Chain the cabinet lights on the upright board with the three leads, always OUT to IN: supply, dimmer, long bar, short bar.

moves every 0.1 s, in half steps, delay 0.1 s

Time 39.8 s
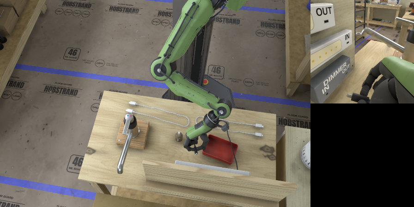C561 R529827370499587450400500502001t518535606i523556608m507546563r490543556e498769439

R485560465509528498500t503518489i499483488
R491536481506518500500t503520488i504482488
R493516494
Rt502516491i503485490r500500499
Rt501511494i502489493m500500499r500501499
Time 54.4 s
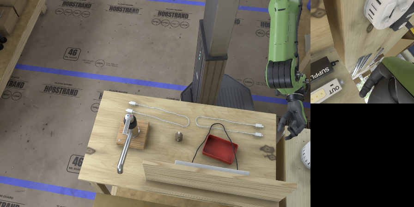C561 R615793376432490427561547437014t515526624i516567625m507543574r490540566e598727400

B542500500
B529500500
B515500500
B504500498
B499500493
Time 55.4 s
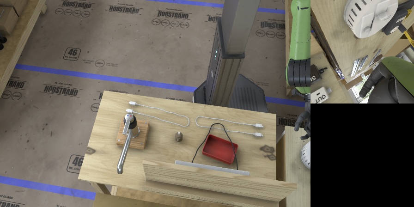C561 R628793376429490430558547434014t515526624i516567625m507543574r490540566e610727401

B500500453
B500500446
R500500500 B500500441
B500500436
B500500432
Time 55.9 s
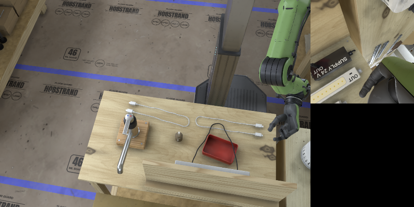C561 R599794376417490445545547424014t515526624i516567625m507543574r490540566e588727403

R498500501 B500500427
B500500423
B500500420
B500500418
B500500416
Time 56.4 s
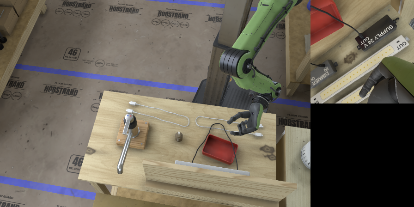C561 R559794385405491470523547415014t515526624i516567625m507543574r490540566e556727414

B500500415
B500500414
R499498502 B500500413
B500500413
B500500414
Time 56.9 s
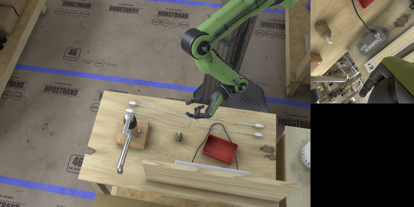C561 R518794408400491500495547412014t515526624i516567625m507543574r490540566e525727437

B500500415
B500500417
B500500419
B500500423
B500500427
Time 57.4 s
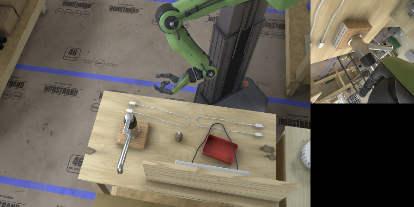C561 R487794442405490531469547418014t515526624i516567625m507543574r490540566e502727468

B500500431
B500500436
R501500498 B500500441
B500500446
R502498499 B500500451
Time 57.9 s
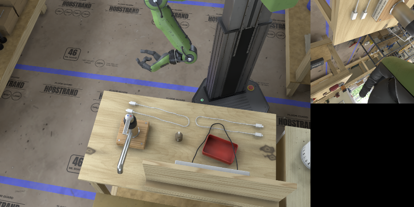C561 R471794476416490553449547428014t515526624i516567625m507543574r490540566e491727496

R502498499 B500500458
B500500465
B500500471
B500500477
B500500485
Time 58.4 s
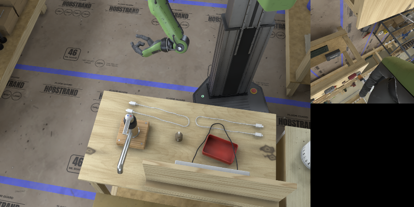C561 R465794497425491565439547436014t515526624i516567625m507543574r490540566e489727515

R501498498 B500500492
hold
hold
R501500498
hold
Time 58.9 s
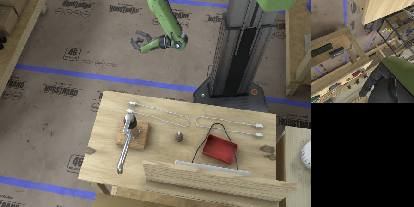C561 R464793501427490567437547438014t515526624i516567625m507543574r490540566e488727518

hold
hold
R500502500
R500512500e500512500
R502526501e500528500
R502542499e500540500
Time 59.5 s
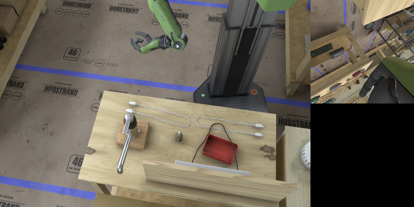C561 R464794501427491567437547438014t515526624i516567625m507543574r490540566e488728518

R501552498e501548502
R500558500e503552505
R502554501e501550504
R502550499e500546500
R502548499e500546500
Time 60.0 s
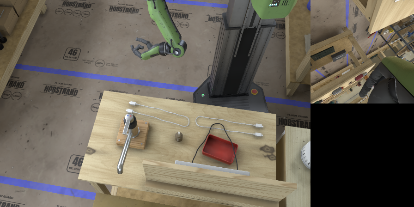C561 R464807501427492568438548438014t515526624i516567625m507543574r490540566e489740519

R502550499e500546500
R502548499e500546500
R502548499e500546500
R502548499e500546500
R502546501e500544500
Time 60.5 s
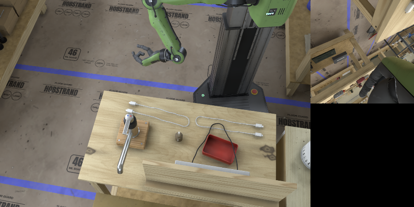C561 R464820501427492568438548438014t515526624i516567625m507543574r490540566e489753519

R502538501e499542496
R502524499e499528496
hold
R500500500
hold
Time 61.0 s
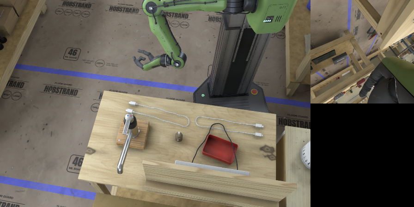C561 R464828500427491567437547438014t515526624i516567625m507543574r490540566e488761518

hold
hold
R495498478491496502500
R490496452481492501500
R486494420468488502500
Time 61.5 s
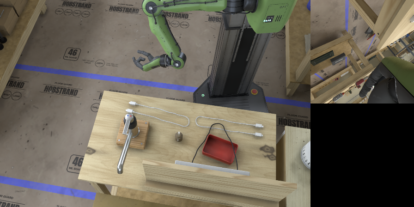C561 R464827499426492567438546436014t515526624i516567625m507543574r490540566e488761517

R484490396461484500500
R483486384455482498500
R486484382455482496500
R488488381457482491500
R488498383459480485500
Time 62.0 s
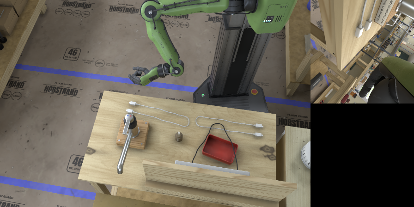C561 R459825469417517553449517416014t515526624i516567625m507543574r490540566e486755505

R487514385463476476500
R490528390467474468500
R494540397471474461500
R498542408476474458500
R502534432484478467500
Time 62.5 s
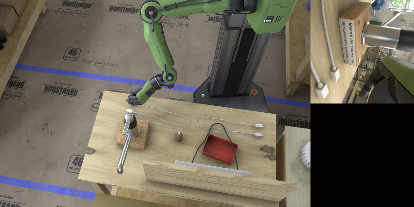C561 R457832439419552526470500405014t515526624i516567625m507543574r490540566e486750497

R503520457490486477500
R504510478495492488500
hold
R501500498
Re499504504
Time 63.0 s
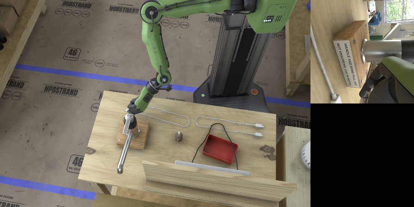C561 R457836431425565515479498402014t515526624i516567625m507543574r490540566e486748495

Re500508508
Re499510512
Re499510512
Rt500502500i499499500
R500504500501500498500t501509498i501493498r500500499
R500508500501498496500t500502500i500499500r501500500
R499510502502498494500t501510498i501491498m500500499r500500499
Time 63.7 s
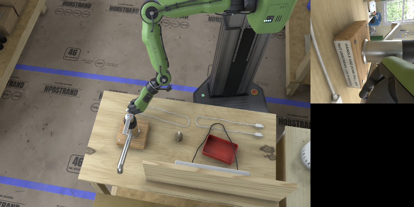C561 R457837431425565515479498402011t515528624i515565625m507543574r490540566e486748494

R499512502502498494500t499497501i499503501m500500501r500500501
R499512502500498494500t501507498i501494498m500500499r500500499e499502502
R498510501499498496500t499494501i499505501m500500501r500500501e500492492
R498510501499498496500e500494492
R498512501500498494500i499505502e501496496
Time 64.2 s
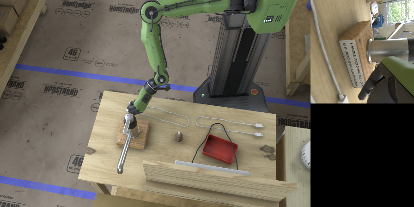C561 R457840431429569514481499402006t515532623i516562624m507543574r490540566e486749495

R497510503500498494500e501496496
R497510503500498494500
R499510504e499504504
R499510502500500494500e499504502
R498510501500498494500
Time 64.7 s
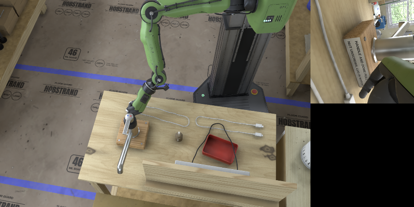C561 R456843432432572513482500402012t515528624i515566626m507543574r490540566e486749495

R498510501500498494500
R499510502500498494500
R499510502499498496500
R500510500499498496500
R500508500499498498500
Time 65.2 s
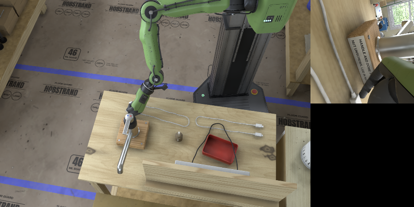C561 R456846433436576511483501401012t515528624i515566626m507543574r490540566e486751498

R501504498
hold
hold
hold
R500502500
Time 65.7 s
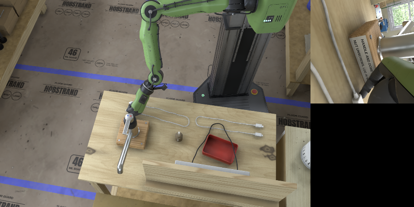C561 R456847432437577510484500401012t515528624i515566626m507543574r490540566e486755502

R500504500t500504500i500496500
Rt500505500i500495500
Ri501494500
Rt500504500i501493499
Rt500503500i501492499
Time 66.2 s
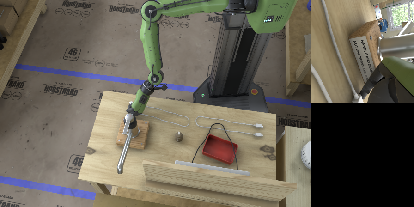C561 R456847432436576510485500401006t515532624i515563626m507543574r490540566e487757504

R499504502501500498500t500503500i501492499
Rt501501500i501495499
Rt501506498i501492497m500500498r500500498
Ri501491497m500500497r500500497
Rt501508498i502490497m500500497
Rm500500497r500500497
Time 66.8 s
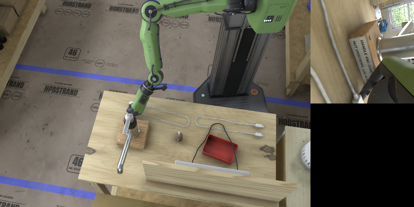C561 R456847431437577509485500401003t515534624i515561626m507544573r490540565e487757504

Rm500500497r500500497
Rm500500497
Rt501509497i502487496m500500497r500500497
Rt501516494i503481493m500500497r500501498
Rt502522492i504475490m500500497r500501498
Rm500500497r500501498
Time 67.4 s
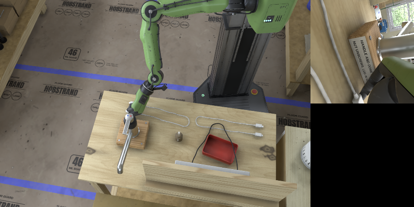C561 R456847431437577509485500401002t515535624i515561626m507544567r490540559e487757504

Rm500500497r500501498
Ri498476490m500501498r500501498
Ri496479490m500501498
hold
Rt510522492r500501499
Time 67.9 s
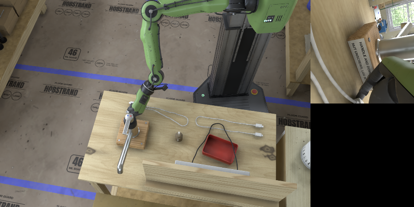C561 R457847431437577509485499401001t507534624i518557625m507545563r490542557e487757503

R494506507502500501500
hold
hold
R497506505t508523492
hold
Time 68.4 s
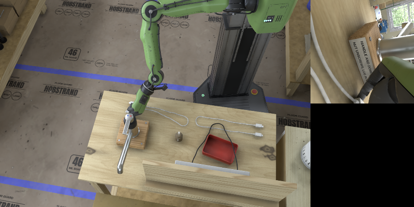C561 R457847431436577509485500401002t508534624i517557625m507545563r490543556e487757504

Rt507523492
R497504505
R493494502500502500500
R492484498501504504500t506522492i503478491
R497464497502508517500e497456456
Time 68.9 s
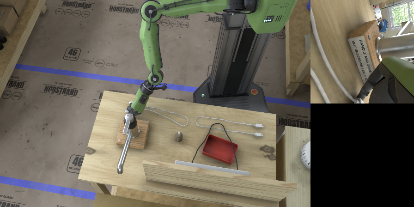C561 R455846432436576510484500401002t507534624i517557625m507545563r490543556e486755502

R502450507502514530500t505516495i502485494e500458452
R503446521506514539500t506513496i503486494e504460447
R501448533509514544500t506516495i503484493
R504446538509512546500t506518494i502483493
R509446537507510543500t506521493i502481492
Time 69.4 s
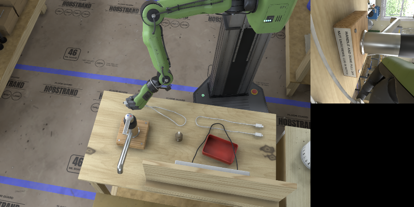C561 R455833436418553521474497403002t506534623i518556625m507545563r490543556e487745489

R513454530505506535500t506523492i502479491
R511466522502504523500t506522492
R505482512501502513500t508517494i499485493
Rt510509498i498492497
Rt512506500i498494498
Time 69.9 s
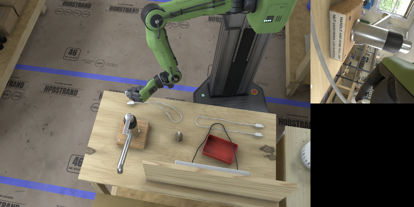C561 R457823442409533525471493404000t501537621i520554625m507545563r490543556e489742481

Ri500492497
R500498500t507509498
Rt504511497
hold
B500500509
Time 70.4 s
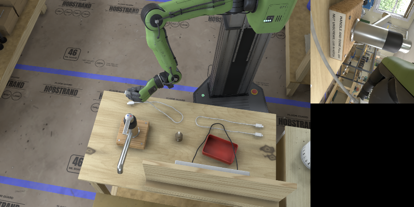C561 R457823442409533525471493404003t508533624i517558626m507545563r490543556e489742481

B500500524
B500500543
R503498497 B500500557
R503498497 B500500565
B500500566
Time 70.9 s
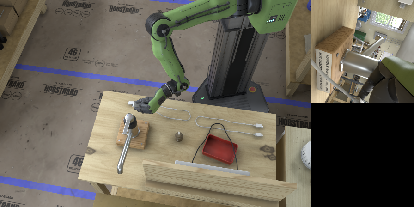C561 R469823422406533513484494401003t508533624i517558626m507545563r490543556e494742468

R502500501 B500500561
B500500550
B500500534
R498500501 B500500516
R497500503
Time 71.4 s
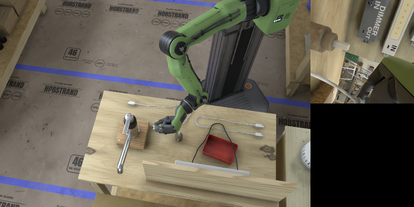C561 R491823397406533496502494400003t508533624i517558626m507545563r490543556e508742446

R497500503
hold
hold
hold
R496510491503498495500
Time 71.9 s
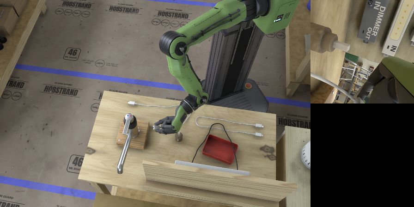C561 R490823398406533496502494400003t508533624i517558626m507545563r490543556e508742445

R491524481509494488500
R485540465515488481500
R481552456519484474500t503512497i501488496
R482552452522480471500t503514496i502486495
R485548455521478468500t503516495i502484493
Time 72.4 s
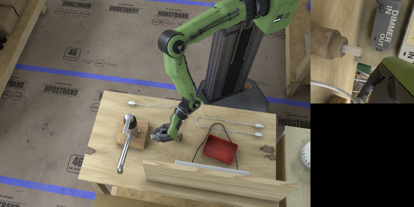C561 R487831391411544493509503400003t508533624i517558626m507545563r490543556e507743448

R490540460518476470500t504518494i502482492
R493534463518474470500t505520493i502481491
R497526466516472469500t507522492i502480491
R499518473515470469500i500482492
R501512482513470468500t514518494
